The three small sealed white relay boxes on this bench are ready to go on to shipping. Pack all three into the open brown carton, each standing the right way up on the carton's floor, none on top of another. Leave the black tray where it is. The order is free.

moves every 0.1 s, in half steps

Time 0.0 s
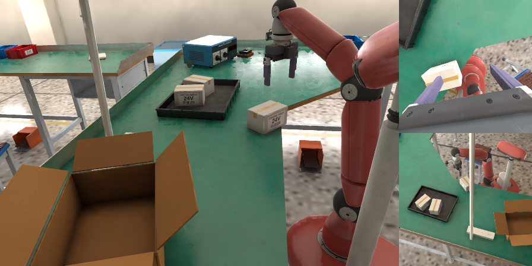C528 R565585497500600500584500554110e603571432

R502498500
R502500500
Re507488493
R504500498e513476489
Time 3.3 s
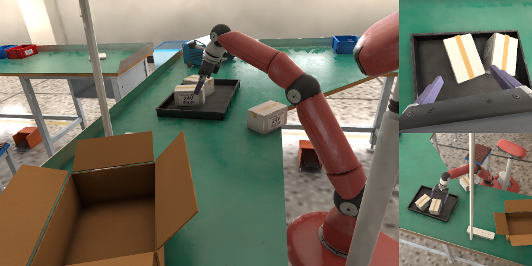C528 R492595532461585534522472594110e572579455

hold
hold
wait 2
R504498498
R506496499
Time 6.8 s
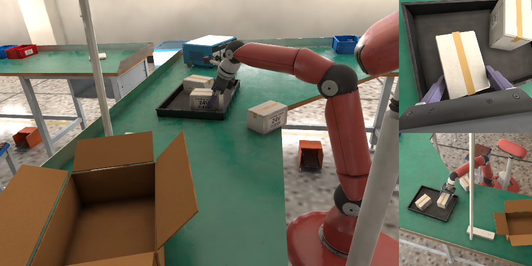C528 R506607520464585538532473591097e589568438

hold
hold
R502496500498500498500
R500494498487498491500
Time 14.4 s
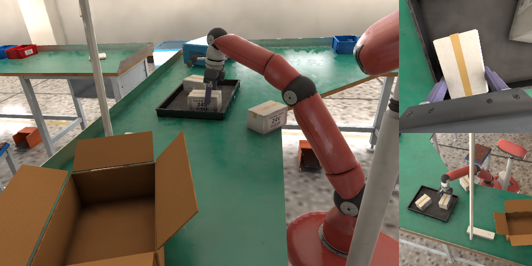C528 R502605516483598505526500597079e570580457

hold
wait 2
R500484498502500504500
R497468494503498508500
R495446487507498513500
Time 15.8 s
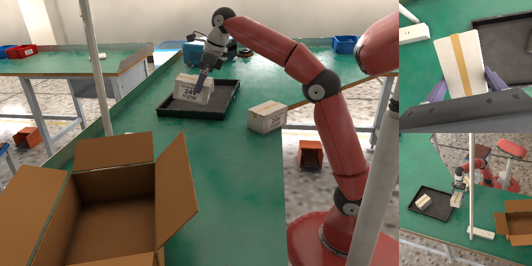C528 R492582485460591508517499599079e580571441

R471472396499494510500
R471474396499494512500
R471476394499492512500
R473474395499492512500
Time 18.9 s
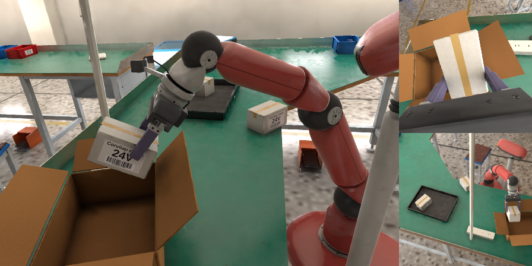C528 R461574378436576491489503599079e568575411

hold
hold
hold
R500514498500498500500
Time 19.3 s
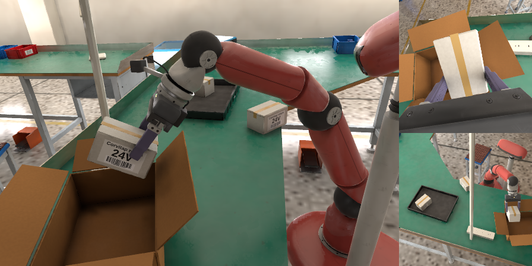C528 R461574378436576491489503599079e568575411

R497534494502498498500
R495544493504498498500
R494542497504498498500
R498534502504498498500
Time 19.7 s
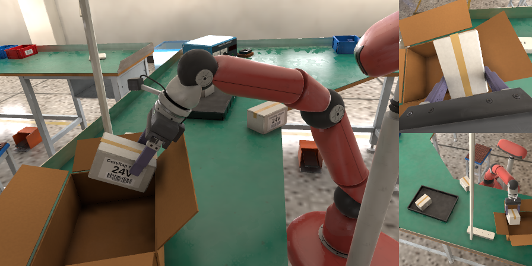C528 R459583377438578492488501599079e570574412

R501526506
R517512514502502500500
R534502524500506500500
R548494525500510500500
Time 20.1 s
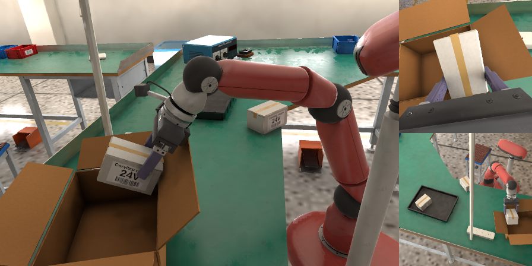C528 R463586380438578494490500600079e575571414

R552496524500512500500
R550496519500512500500
R550498521500512500500
R550496521500512500500
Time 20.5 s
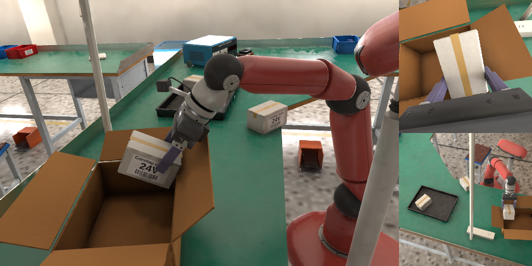C528 R473586385438579499499500600079e586568416

R552496522500512502500
R550496521500512502500
R550498521500512500500
R548498523500510500500
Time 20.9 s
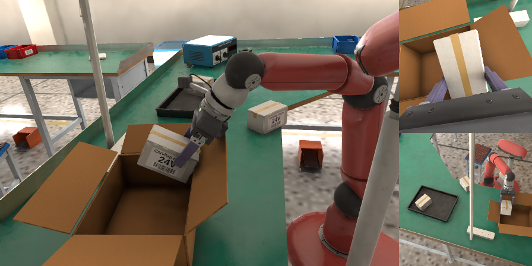C528 R483586389438579505508500600079e596565418

R550498521500510500500
R550496523500510500500
R548496521500512500500
R546496523500510500500
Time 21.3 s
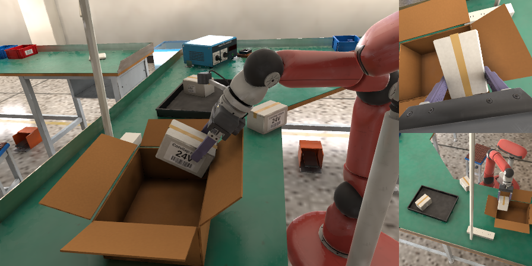C528 R493586393439579509515500599079e606564420

R546498521500510500500
R548498523500510502500
R546498521502508500500e537500516
R538496518502506500500
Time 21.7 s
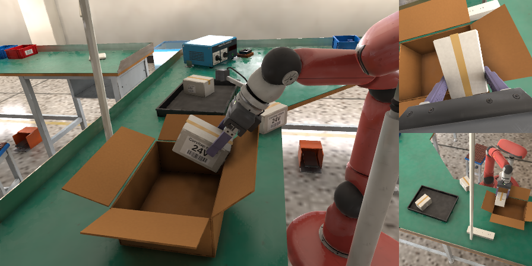C528 R502586398440579513521500598079e614564422

R527498515500504500500
R515498510
hold
hold
R502496502
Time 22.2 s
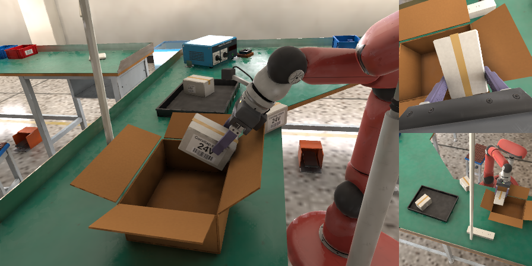C528 R505586399440579514523500597079e617564423

R502496500
R496492496500496500500
R487490487502492498500
R480488482502488496500
R476486475504484496500
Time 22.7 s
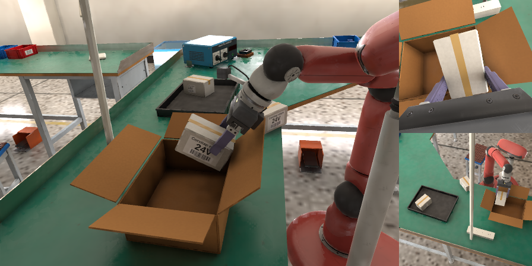C528 R502585397441580512518499598079e614564422

R477486473505478492500
R477488473507472491500
R478494478509468489500
R482498482509466489500
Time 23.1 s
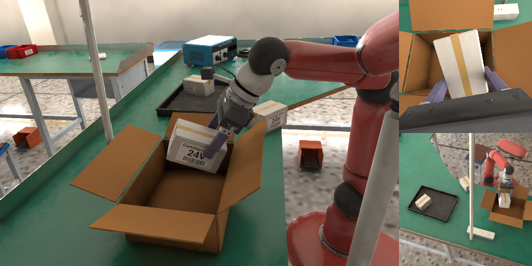C528 R497583391445584505498493600079e605564420

R486502484509466489500
R486504484509466489500
R486508484509464489500
R488510485507464491500
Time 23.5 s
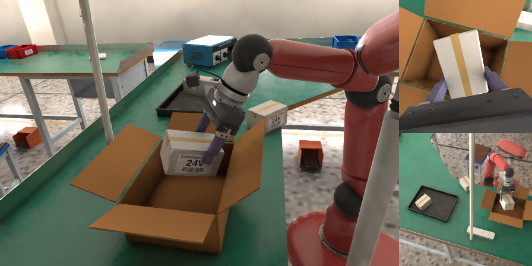C528 R494585387453588498472488595079e597565418

R489510487507466491500
R491510487507466491500
R492512485507464491500
R494514485505464488500
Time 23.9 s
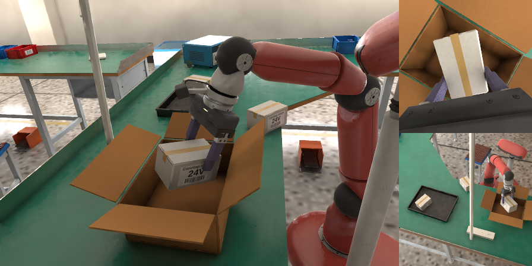C528 R491588384461592491448486584079e591566417

R496514485505466488500
R494514485505466490500
R496512485505464490500
R496514485505464488500
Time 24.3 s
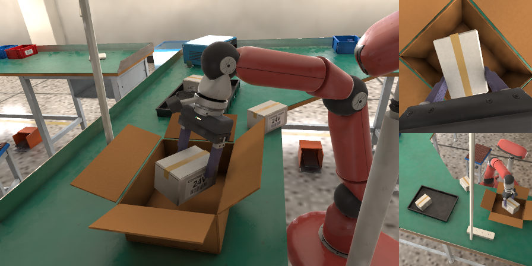C528 R490591381472595486427489568079e583568416

R496516485505466490500
R497518486505466490500
R500518482503464490500
R500522478503464488500
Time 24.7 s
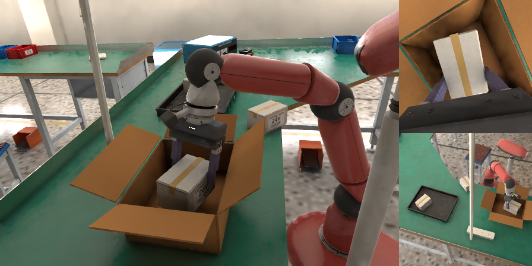C528 R489595378484597484412493546079e575571414

R505526472503468490500
R509528469503474492500
R513528469500480496500
R513526473500486496500
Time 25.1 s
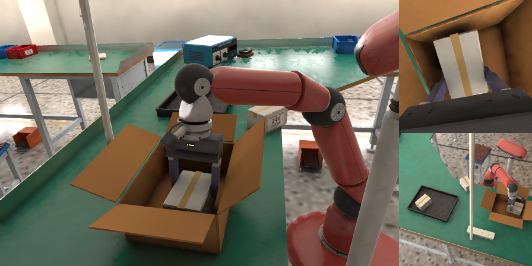C528 R490602372493598484404498528079e571573412

R512518481498492498500
R509510487500496498500
R505502494500498500500
R502500498
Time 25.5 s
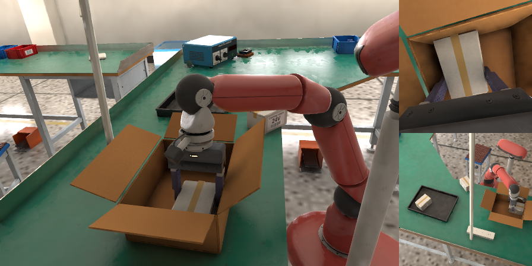C528 R491605368495599484403499524079e571573412

hold
hold
hold
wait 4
R502500500500500500510
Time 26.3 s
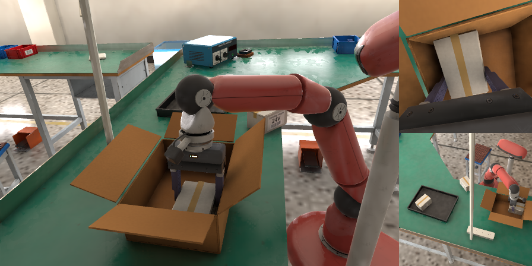C528 R491605368495599483403499524079e571573412

R502500500500500500505
hold
hold
R502492502
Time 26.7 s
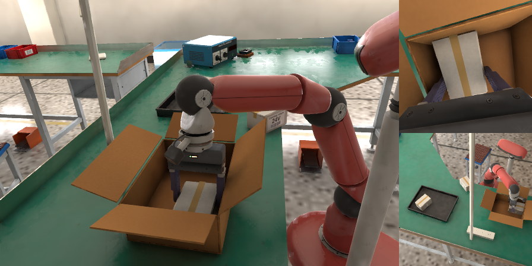C528 R491605368495599483403499524084e571573412

R502480504
R503468506
R503464506
R503468508
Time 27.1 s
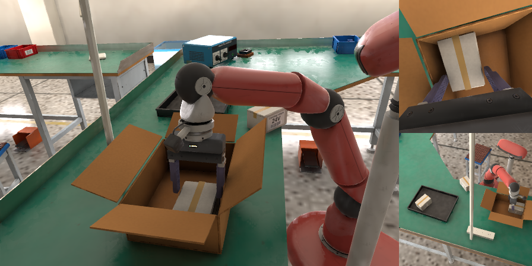C528 R492599370495598483403499524084e569574412

R499476514500502500500
R493480525500506502500
R490480539498512504500
R490478555497518506500
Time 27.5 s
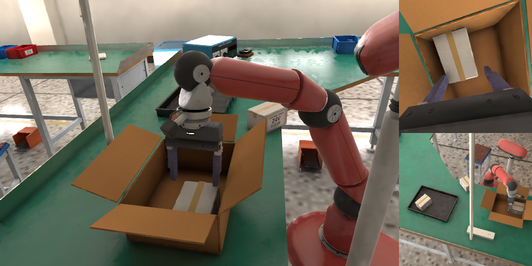C528 R490595376492598483405498530084e569574413

R492474576497524506500
R496470592495528508500
R501466605495532510500
R507466609495536510500
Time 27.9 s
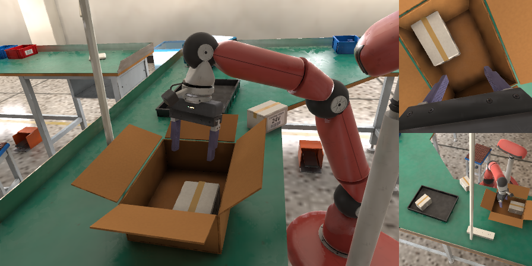C528 R489589395483597483413494549084e575571419

R508468611495538510500
R508468610497536510500
R511470608497536510500
R512474598497532510500
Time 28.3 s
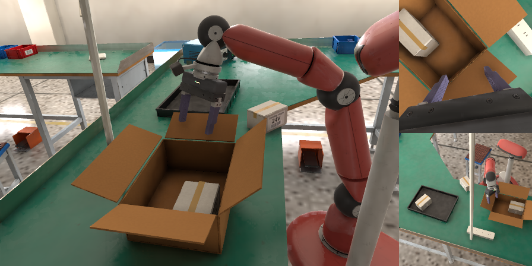C528 R491583418472595485429491570084e583568424

R511478588497528510500
R509482583497528508500
R509484583497528508500
R509488583497526506500
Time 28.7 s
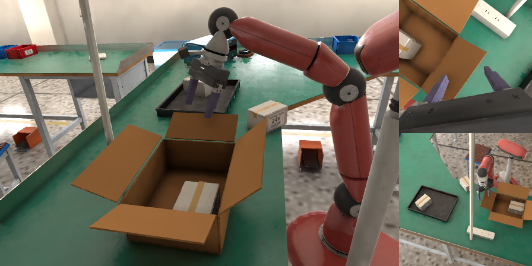C528 R492579435464593489445489583084e588567427

R510492575497524506500
R511496570497522506500
R511498570499520506500
R512502580499524508500
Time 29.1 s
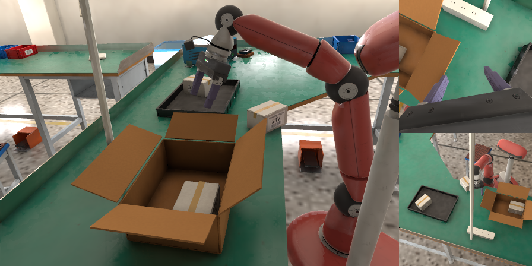C528 R494579450459591494459488591084e591566429

R512508594497528508500
R517508608497532508526
R516510614497534510500
R518510617499534510500
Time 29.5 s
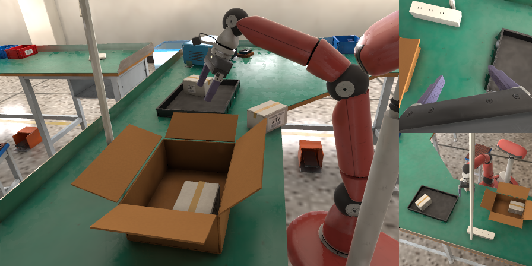C528 R497581473453588502482489598109e592566431

R518510619499534510500
R518512617497534510500
R518512617497534510500e480508520
R520510617499534510500
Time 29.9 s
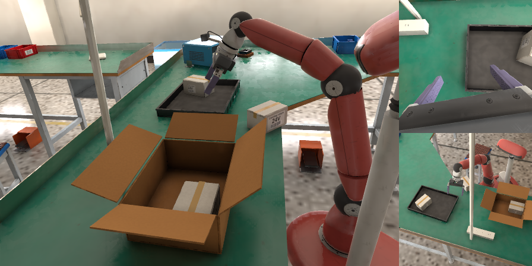C528 R500584498449585512507491599110e590567435

R518510615499534508500
R522510619499534508500
R520512617499534510500
R518514617499534510500
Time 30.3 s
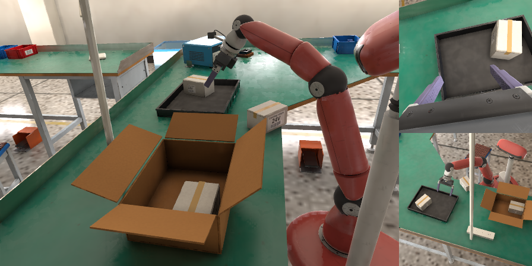C528 R504587522448582523531493595110e585570443

R516514614497532510500
R515516608497530510500
R514516598499528508500
R509516583499524506500
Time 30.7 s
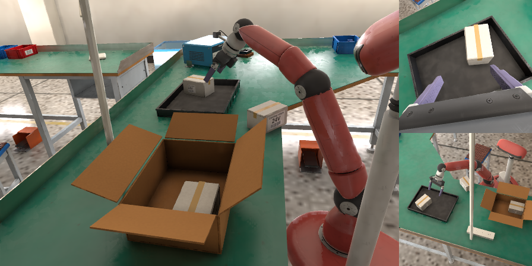C528 R506590544449580532551497586110e579575454

R505518571499518506500
R500518554499514506500
R500514538500510504500
R500508522500506502500
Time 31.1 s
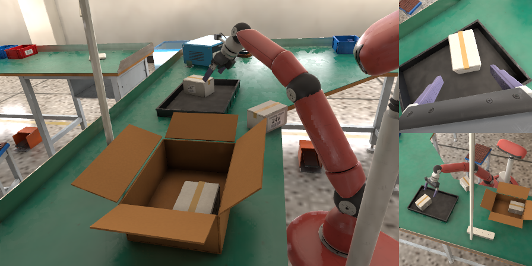C528 R506594554450579536559500581110e575580462

R503502510
hold
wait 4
R502498498
hold
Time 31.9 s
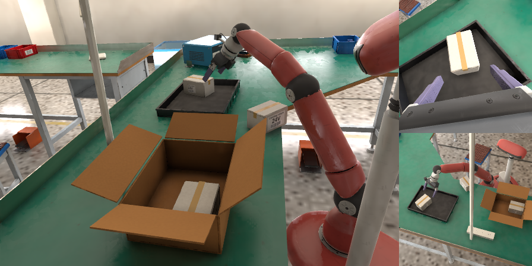C528 R506594555450579536559500581110e575581463

hold
hold
R491516505
R480532514
R474544519
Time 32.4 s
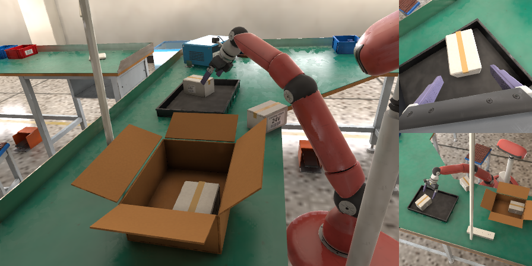C528 R503599557450579536559500581110e573582464

R476540520
R480532514
R485524510
R493512505
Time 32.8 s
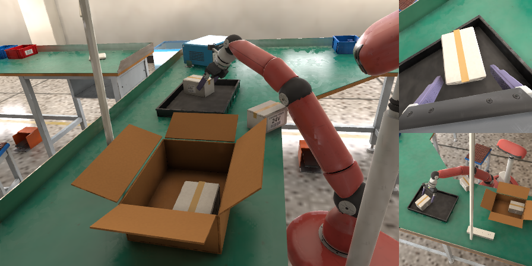C528 R499605560450579536559500581110e570585466

hold
hold
R502498498500500500460
R502498498500500500460
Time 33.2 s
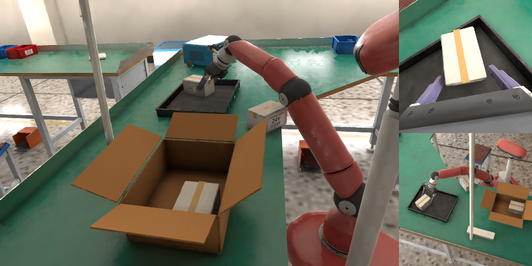C528 R499606560450579536559500581098e570585466

R502498500500500500460
R502498500500500502472
hold
hold
R502500498500500500500
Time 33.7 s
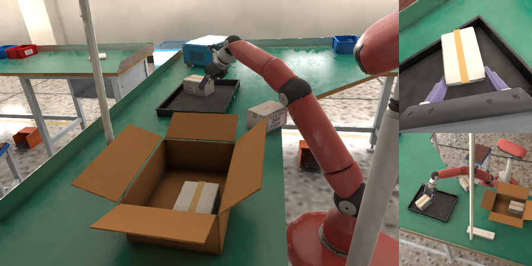C528 R499605560450579536559500581079e570585466

hold
hold
R513498487500504500500
R527498475500508500500
R534498465500510500500
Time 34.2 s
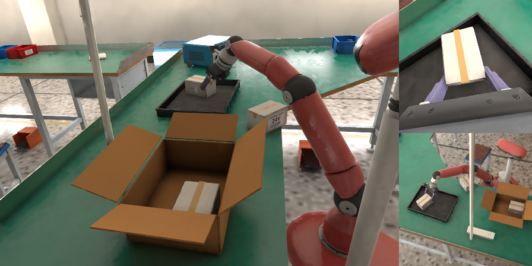C528 R502605557452579538562500579079e572582462

R534500465500510500500
R532500467500510500500
R531500469500508500521
R520500480
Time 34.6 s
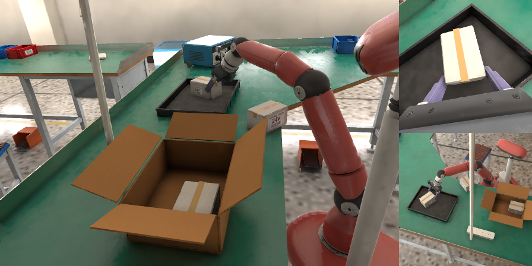C528 R508606550454579541567500574091e578575453

hold
hold
R502496500498500500500
R502494500491500491500
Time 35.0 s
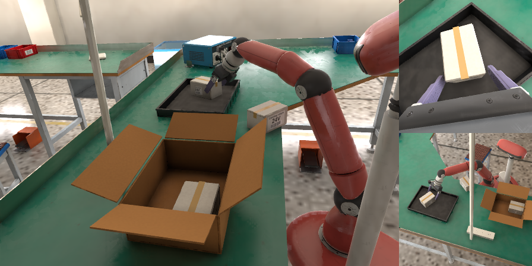C528 R508606550455579540567500574100e578575452

R502494500486500484500
R500498502482500480500
R502496500482500480500
R502498500487498487500
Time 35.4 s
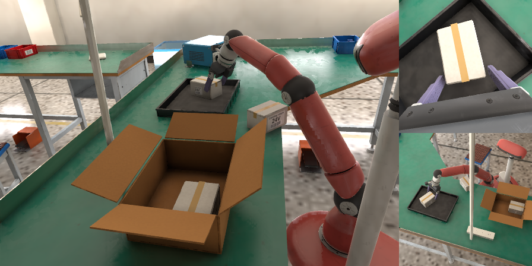C528 R508605550466589530567500574100e571582461

hold
hold
hold
R498498504
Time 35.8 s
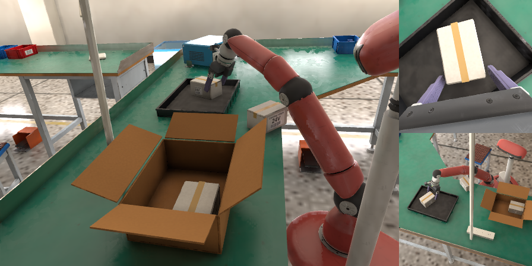C528 R508605550467590529566500575100e570584464

R495500508500500500462
R497500506
hold
R502496500
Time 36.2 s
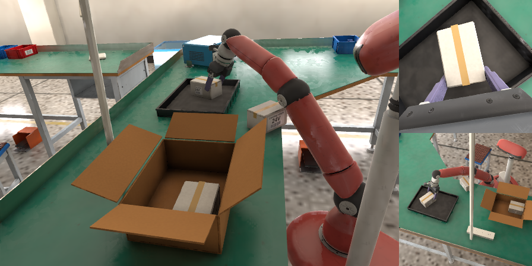C528 R507605551467590529566500575079e569585465

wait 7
R504496498
hold
hold
R502496500
R502494498
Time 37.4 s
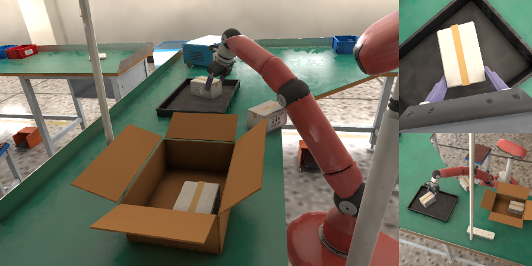C528 R507605551467590529566500575079e569585466

R501486488502498502500
R501474472504492502500
R497460451504486504500
R495450435504480504500
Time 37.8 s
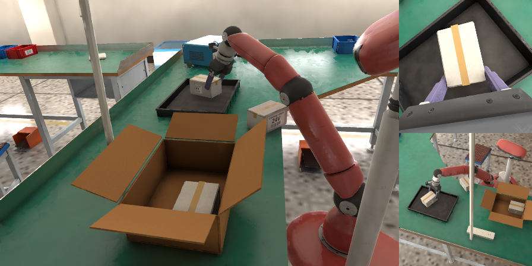C528 R506601546465589528562500578079e571582462

R491446415504472504500
R490446400503468506500e526464440
R487450392503464506500e530466441
R486456390504462504500e532470447
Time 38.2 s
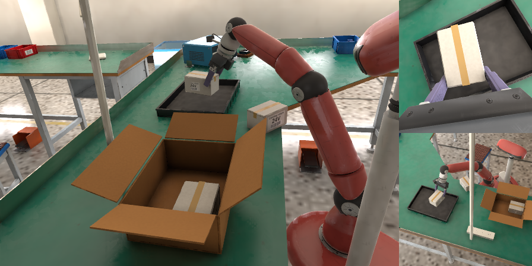C528 R504591527457588521543500590079e577575450

R486458388502462504500
R486460388501462506500
R486460386501462506500
R486460386502462504500
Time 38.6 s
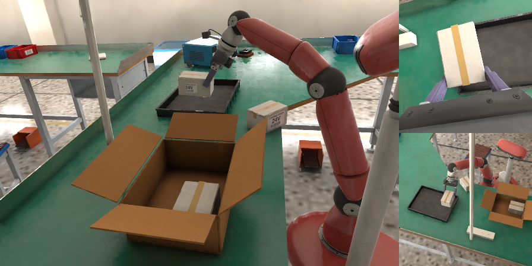C528 R500583503450586509517499599079e584570441

R488460386502462504500
R488460386502462504500
R488460386501462506500
R486460386501462506500
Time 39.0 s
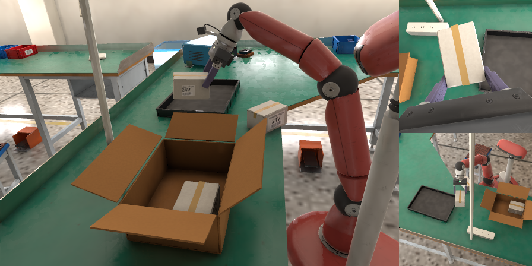C528 R497576480447585496489498599079e588568435

R488462386500462504500
R488462386502462504500
R488466388501462506500
R490470388501462506500
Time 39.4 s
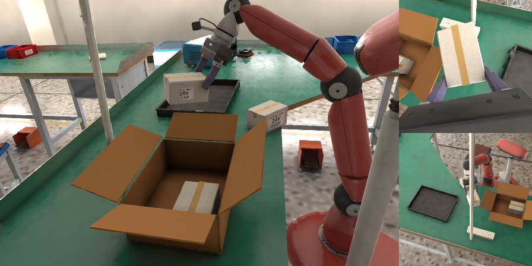C528 R494569456448584483463496593079e589567432

R490476390502464504500
R490486390502464504500
R489498392502462504500
R493506393502462504500
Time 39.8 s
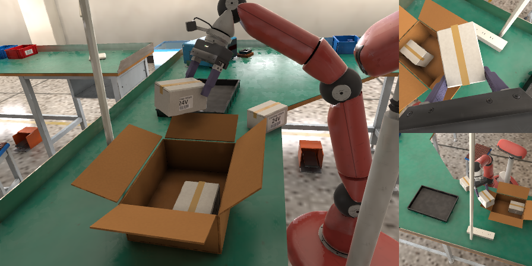C528 R491566433453583471440494579079e587567429

R492514403502466504500
R493518413502470504500
R495520429502474502500
R496520443502478502500
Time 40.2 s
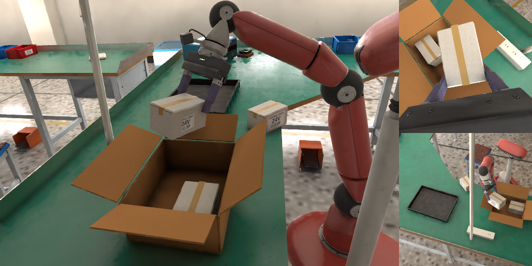C528 R489571415459583463423491564079e587567426

R496518459502484502500
R497514472500488500500
R500506484500494500500
hold
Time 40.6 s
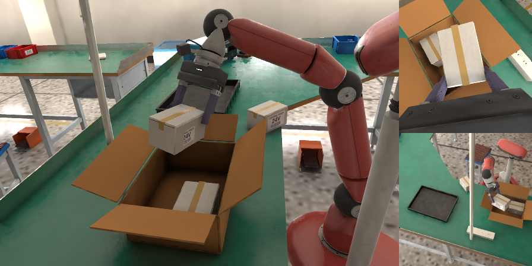C528 R487574408463584460418491556079e586567425

R504494498498500502500
hold
hold
R501508488500492502500
